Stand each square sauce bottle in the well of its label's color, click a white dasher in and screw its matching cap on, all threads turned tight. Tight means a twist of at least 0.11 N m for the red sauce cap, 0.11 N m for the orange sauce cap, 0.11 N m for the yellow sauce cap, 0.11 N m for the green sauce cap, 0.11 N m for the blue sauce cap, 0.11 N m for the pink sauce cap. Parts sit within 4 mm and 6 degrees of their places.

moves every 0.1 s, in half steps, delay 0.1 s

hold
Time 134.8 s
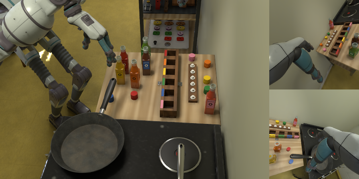C545 R455688491500600499576499435119t521486652i530630654m506630655e340697494 L532704612501600500424500565119t522514652i530370654m506370654e510711726

hold
Li501500500m501500500
Li503500500m502500500
Li503500500m503500500
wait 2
Li501500500
hold
Li500501501
L487496511500506500500t500497501i500506501m500504500
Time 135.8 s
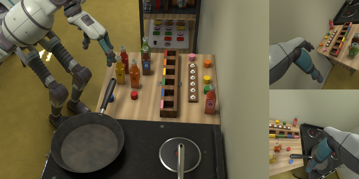C545 R455688491500600499576499435119t521486652i530630654m506630655e340697494 L532704612501600500424500565119t522514652i534371654m509370654e510711726

L468492529500514500500t500493501i500510501m500507500
L443486549500522500500t500490501i500511500m500510500
L427482563500530500500t500489500m500511500
L417480571499534502500t500490500i500505499m500511500e473500571
L414480574499536502500t500490500i500507500m500511500e468498572
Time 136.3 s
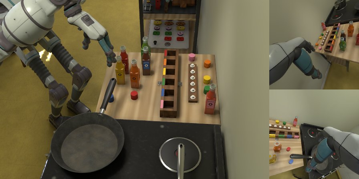C545 R455688491500600500576499435119t521486652i530630654m506630655e340697494 L519701622502600500437501578098t522501653i533384655m509382654e507712735

L416478573501536502500t500490500i500510500m500511500e469500568
L419480572501534502500t500489500i500511500m500511500e469500562
L428482562501530504500t500489500i500511500m500511500e472500552
L444486547501524504500t500495500i500502500m500503500
L466492528501514502500t501480498i500509499m500509498
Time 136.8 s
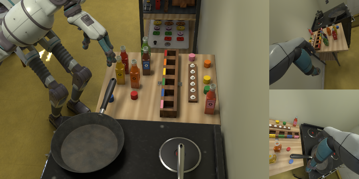C545 R455688491500600500576499435119t521486652i530630654m506630655e340697494 L498696640501600500462501593066t522486653i533399655m509400654e498712752

L487496511501506502500t499500500i500502500m500502500
L498500501t499501500i500501500m500501500
Li500498500
hold
B501499500
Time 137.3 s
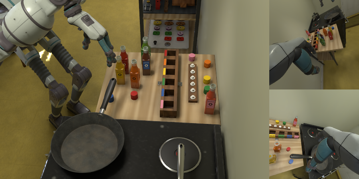C545 R455688491500600499576499435119t521486652i530630654m506630655e340697494 L496696642500600500466500594060t521482653i533401654m509402654e497712755

B503496501
B506493502
B509489502
B512485503
B515481504
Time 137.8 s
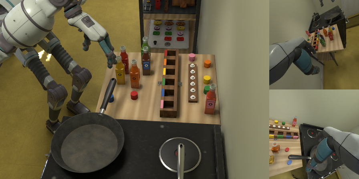C545 R456688487500600499576499435119t521486652i530630654m506630655e340697491 L496695639500600500466500594061t521483653i533402654m509402654e496712752

B518478504
B520475505
L501500498 B522472506
B525470506
B527468506
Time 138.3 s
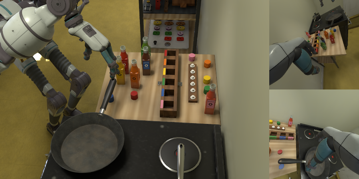C545 R459688473500600499578499437119t521486652i530630654m506630655e343697475 L496695625500600500464500593061t521483653i533402654m509402654e495712739

B528466507
B529464508
B531462508
B532461508
B532460508
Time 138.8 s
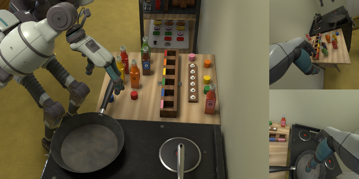C545 R464688452500600499579499439119t521486652i530630654m506630655e348697452 L496695605500600500462500592061t521483653i533402654m509402654e492712719

B532460508
B532461508
B532462508
B531462508
B530463507
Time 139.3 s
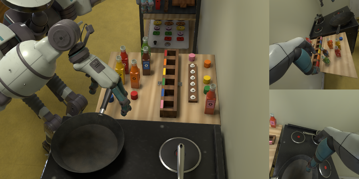C545 R470688428500600499581499441119t521486652i530630654m506630655e354697425 L498695582500600500459500591061t521483653i533402654m509402654e490712697

B529464507
B528466507
B526468507
B523471506
B521474505
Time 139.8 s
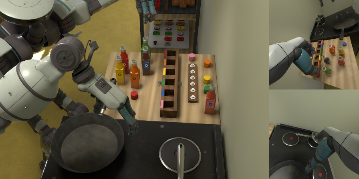C545 R476688408500600500583500444119t521486652i530630654m506630655e360697401 L500695563500600500457500590061t521483653i533401654m509402654e489712677

B519477505
B516480504
B514483503
B511487502
B508490502
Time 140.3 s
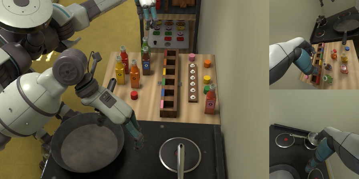C545 R479688396500600500583499445119t521486652i530630654m506630655e364697386 L501695551500600500455500589061t521483653i533401654m509402654e489712664

B504494502
hold
hold
hold
hold
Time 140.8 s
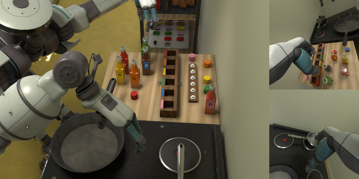C545 R480688394500600500584499445119t521486652i530630654m506630655e365697383 L501695549500600500455500589061t521483653i533401654m509402654e488712661

hold
hold
hold
hold
hold
R500502500
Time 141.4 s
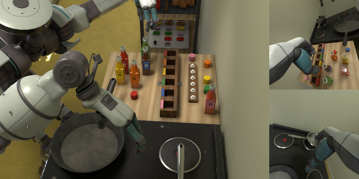C545 R480688394500600499584499445119t521486652i530630654m506630655e365697383 L501695549500600500455500589061t521483653i533401654m509402654e488712661

L500502500
Re496496499 Le495494505
hold
R500500500e494490500 Le491486510
Re492490500 Le490486514
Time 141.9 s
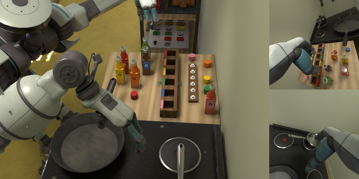C545 R480688394500600499584499445119t521486652i530630654m506630655e364696383 L501696549500600500455500589061t521483653i533401654m509402654e488711662

Re492486500 Le488482513
Re492488500 Le488480515
Re492488500 L500502500e485480517
Re490486499 Le485480517
Re490484499 Le485478517
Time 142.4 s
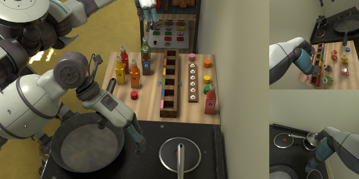C545 R480688394500600499584499445119t521486652i530630654m506630655e362693383 L501696549500600500455500589061t521483653i533401654m509402654e484707665

R500502500e488480499 Le483474518
Re486480498 Le480472520
Re486480498 L500502500e480470520
Re488478499 Le481470518
Re487478501 L500502500e480466520
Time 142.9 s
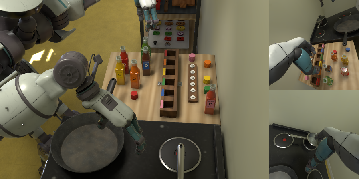C545 R480688394500600499584499445119t521486652i530630654m506630655e359688383 L501696549500600500455500589061t521483653i533401654m509402654e480700669

Re487476501 Le478464521
Re487476501 Le481466518
Re487480501 Le485470517
R500502500e490482499 Le484472514
Re489480501 L500502500e486472513
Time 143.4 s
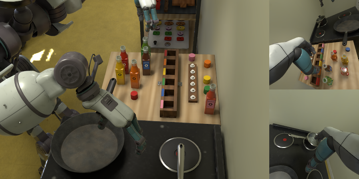C545 R480689394500600500584499445119t521486652i530630654m506630655e356682383 L501696549500600500455500589061t521483653i533401654m509402654e476691674

Re489480501 Le487472511
Re489480501 Le487470511
Re489478501 Le486468513
Re489476501 Le486466513
R500502500e489476501 Le484466512
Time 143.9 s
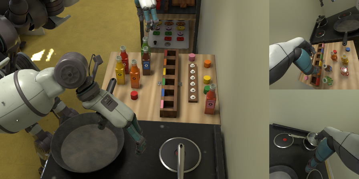C545 R480689394500600499584499445119t521486652i530630654m506630655e353676383 L501696549500600500455500589061t521483653i533401654m509402654e472683677

R498502499e489478503 Le487468511
Re489476503 Le487468509
Re489472503 Le487464509
Re491472504 Le487464509
Re491474504 Le487466509
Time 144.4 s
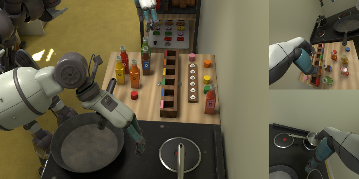C545 R480689394500600500584500445119t521486652i530630654m506630655e350670383 L501696549500600500455500589061t521483653i533401654m509402654e469674680

Re492476506 Le490470508
Re490472508 Le490466508
Re489464510 Le488458507
Re487460511 Le487454509
Re489460511 Le488454507
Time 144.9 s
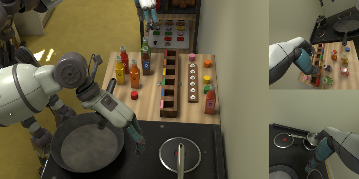C545 R480688394500600500584500445119t521486652i530630654m506630655e348662385 L501696549500600500455500589061t521483653i533401654m509402654e466665681

Re488462513 Le488458505
Re491468512 L499500502e491464504
R500498500e493472513 Le491470504
R498504501e495480511 L500500500e493476502
R500492500e493476511 Le494478500
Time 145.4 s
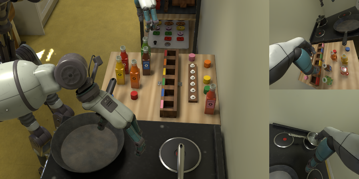C545 R480689394500600500584500445119t521486652i530630654m506630655e345653388 L501696549500600501455499589061t521483653i533401654m509402654e463655683

Re495480509 Le496482501
R500498500e496484507 L498498501e496486501
R499494502e496486507 Le495488503
Re497488505
R500494500 L500496500
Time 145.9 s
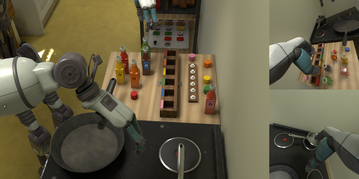C545 R480688394500600500584500445119t521486652i530630654m506630655e344648391 L501696549500600500455500589061t521483653i533401654m509402654e462650683

L500498500
R501496498
hold
hold
L500500500500496500500
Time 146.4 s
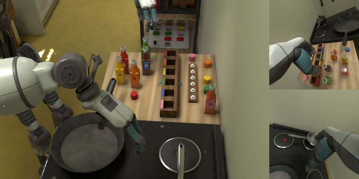C545 R480688394500600500584500445119t521486652i530630654m506630655e344647391 L501696549500600500455500589061t521483653i533401654m509402654e462650683

L498518499500476500500
L496538499500452500500
L496552499500434500500
L497556497501426498500
L495560497501420498500e538516456
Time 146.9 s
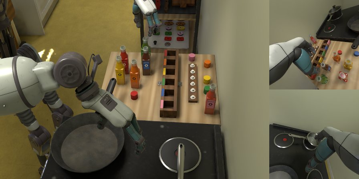C545 R480688394500600500584500445119t521486652i530630654m506630655e344647391 L501704549499600500426499567061t521483653i533401654m509402654e463651682

L495566497501416498500
L497560497501420496500
L497554497503432497500
L499534498502454499500
L498516499502478499500
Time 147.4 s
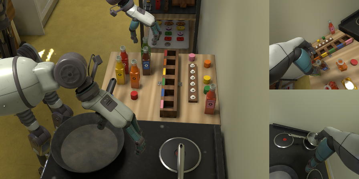C545 R480688394500600500584500445119t521486652i530630654m506630655e344647391 L500719548500600499400500506061t521483653i533401654m509402654e474658668

hold
hold
hold
L502518499t500496500i500503500m500503500
L505540497t500494500i500505500m500504500
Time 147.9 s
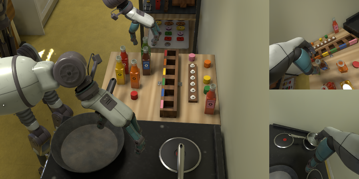C545 R480688394500600500584499445119t521486652i530630654m506630655e344647391 L499721548501600500400501500061t521483653i533401654m509402654e477660664

L503562497m500504500
L502574499t500496500i500505500m500504500
L500578500t500496500i500504500m500504500e500520494
L499572502i500504500m500504500e500518494
L500552500t500497500i500504500m500504500e501512496
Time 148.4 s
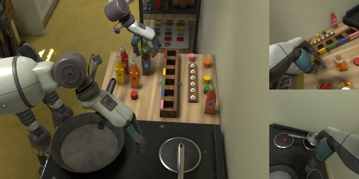C545 R480688394500600500584499445119t521486652i530630654m506630655e344647391 L500738548501600500400501501046t521475653i533409654m509408654e477666663

L498538501t500496500i500504500m500504500e501514498
L501514498i500504500m500504500
Lt500496500i500499500m500504500
Lt500496500m500501500
Li500502500
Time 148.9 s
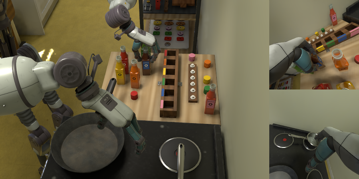C545 R480688394500600500584499445119t521486652i530630654m506630655e344647391 L500745548501600500400501500038t521471653i533412654m509413654e477668662

Lt501489498i500507499m500505498
Lt501482495i499511498m500510497
Lt501481495m500510497
Lt502480495i499511498m500511497
hold
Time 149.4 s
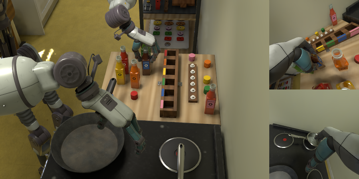C545 R480688394500600500584499445119t521486652i530630654m506630655e344647391 L500745548501600500400501500035t521469653i533414654m509414654e477668662

L500494500
L501470498
L505442491499502498500
L516422469495504497500
L527422445495506495500
L540446420493506494500e534494441
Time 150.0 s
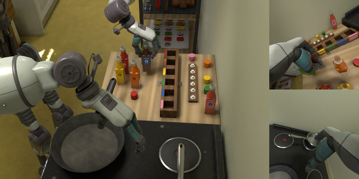C545 R480688394500600500584499445119t521486652i530630654m506630655e344647391 L502735545502600498400502502035t522469653i534414655m509414654e478666661

L549476401493506494500e539504423
L553494394493506494500e539514415
L551498395493506494500e535518416
L550504399493506494500e530518419
L546502405491506494500e522516423
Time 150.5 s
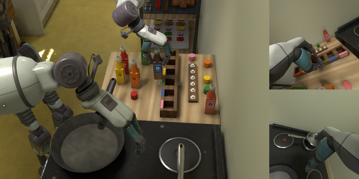C545 R480689394500600500584500445119t521486652i530630654m506630655e344647391 L514728521506600493400507507035t522469653i534414655m509414654e487667642

L537506425493504494500e516514440
L524514448495504495500e509514459
L514510473497502497500e503508480
L506500491
hold
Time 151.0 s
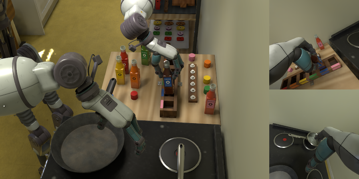C545 R480688394500600500584500445119t521486652i530630654m506630655e344647391 L523730503509599489401511511035t522469653i534414655m509414654e492671628

hold
hold
hold
L500508500
L501514502
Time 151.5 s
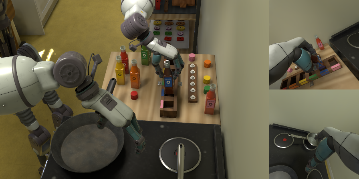C545 R480688394500600500584499445119t521486652i530630654m506630655e344647391 L523730503510599488401511510035t522469653i534414655m509414654e491671628

L496512507
L493504513
L491504510
L498508501501500502500
L505518491507500506500
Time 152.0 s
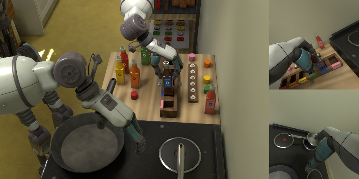C545 R480688394500600500584499445119t521486652i530630654m506630655e344647391 L522733505510599488401511510035t522469653i534414655m509414654e491672630

L510528484512500509500
L510534484514500510500
L510532486512500509500
L506524491507500506500e507500475
L503514495503500503500
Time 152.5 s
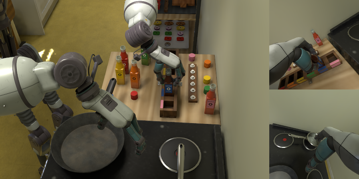C545 R480688394500600500584500445119t521486652i530630654m506630655e344647391 L525740502503600497401503511035t522469653i534414655m509414654e492674622

L502506501
L500500500
hold
hold
L500502500t502485496i499508498m499508497
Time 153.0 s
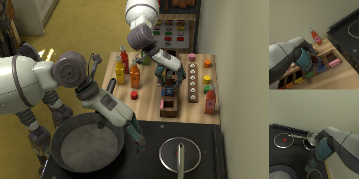C545 R480688394500600500584499445119t521486652i530630654m506630655e344647391 L525742501501600499401501511035t522469653i534414655m509414654e493674620

L500504500t501495499i500503499m500503499
Lt500501500i500499500m500499500
hold
Lt499501500i500499500m500499500
L499496502i500499500m500499500
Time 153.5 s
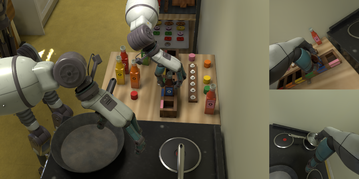C545 R480688394500600500584499445119t521486652i530630654m506630655e344647391 L525743501501600498401501511038t522471653i534413655m509413654e493674620

L500468500t500503500i500497500m500497500
L500432500t500507500i500493500m500493500
L502398499500508500500i500495500m500494500e506452510
L509388496502520501500m500497500e506444516
L541412480502546501500e503452521
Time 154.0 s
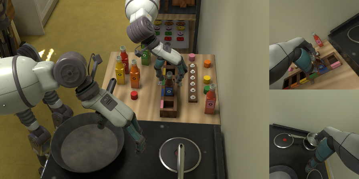C545 R480688394500600500584499445119t521486652i530630654m506630655e344647391 L525731502501600499401501513050t522477653i534407655m510406654e493669622

L573456468501570502500e502458517
L589484462499576502500e502470507
L589492462498570499500e503484490
L583500462498564499500e505498474
L576500464498560499500e508504463
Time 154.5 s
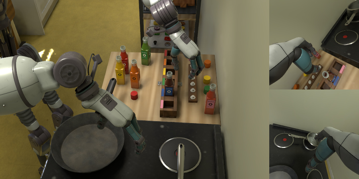C545 R480688394500600500584500445119t521486652i530630654m506630655e344647391 L541718494500600501422500563052t522478653i534406655m510406654e494659623

L571506467498556499500e508510453
L570506469498554499500
L568506469496552499500
L565514472498552499500
L547516477499540498500
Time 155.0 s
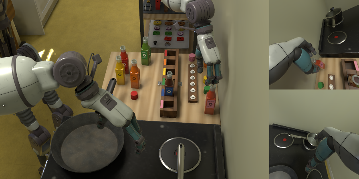C545 R480688394501600499584499445119t521486652i530630654m506630655e344647391 L560718486500600500464500593052t522478653i534406655m510406654e497662608

L522506487499520498500
hold
hold
L499498502
hold
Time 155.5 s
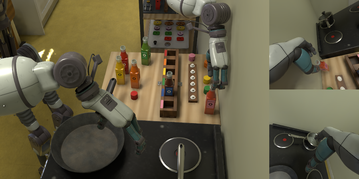C545 R480688394500600500584499445119t521486652i530630654m506630655e344647391 L567720483500600499482501598052t522478653i534406655m510406654e497665598

L502510499t500495500i500504500m500503500
L500520500t500494500i500505500m500505500
L499530502i500505500
L499538502t500496500i500506500m500505500
L499538502t499496500i500506500m500505500e497510495
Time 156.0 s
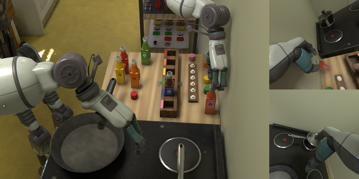C545 R480688394500600500584500445119t521486652i530630654m506630655e344647391 L567724483501600500482500598042t522473653i534411655m509410654e496667598

L499532502i500506500m500505500e497506497
L502516501t500496500i500506500m500505500e499504498
Lt500496500i500506500m500505500e501506498
Lt500496500i500506500m500505500
Lt500496500i500506500m500505500
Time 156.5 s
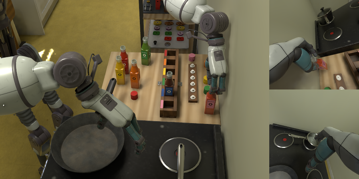C545 R480688394500600500584500445119t521486652i530630654m506630655e344647391 L567731483500600500482500598028t521468653i534420655m509418654e496669598

L500498500t500495500i500506500m500505500
Lt500495500i500506500m500505500
Lt500495500i499506500m500505500
Lt500499500i499502500m499500500
Lt501492498i499504498m499502499
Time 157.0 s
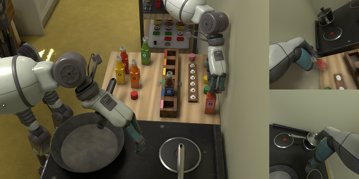C545 R480688394500600500584499445119t521486652i530630654m506630655e344647391 L567730483501600499482501598016t521463654i534428655m510425655e496669598

Lt501485495i499507497m499505497
Lt501487496
Lt501487497i499508498m500507498
Lm500507498
hold
